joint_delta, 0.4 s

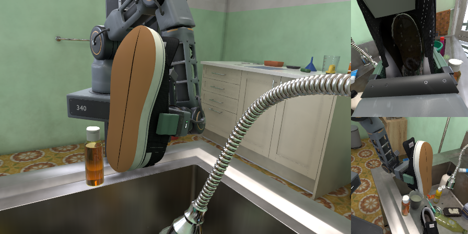R joints -55 57 110 -109 100 -14, 460 267 950, 92 -31 24, -32 -95 1, 81. Torso joints 516. Camera 923 433 1096, -94 -21 -27, -23 97 5

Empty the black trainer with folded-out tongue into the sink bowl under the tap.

R502485505508473495491
